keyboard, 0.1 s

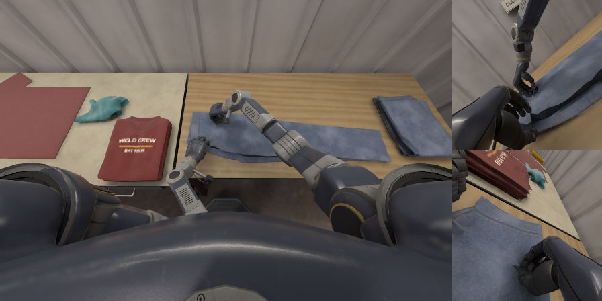R -46 698 489, 0 100 1, -93 -1 37, 7, tips 15 36 123, 21 58 125, 4 59 125, -13 55 122, -27 56 109. L -98 662 305, 14 88 46, -26 48 -84, 29, tips 15 -25 124, 21 -69 126, 4 -69 125, -13 -69 122, -27 -71 109. Base. Head 0 66. Camera 1536, 0 91 41, 100 0 0

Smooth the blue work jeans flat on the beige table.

R> z4 L> a6 r10 s7 k1
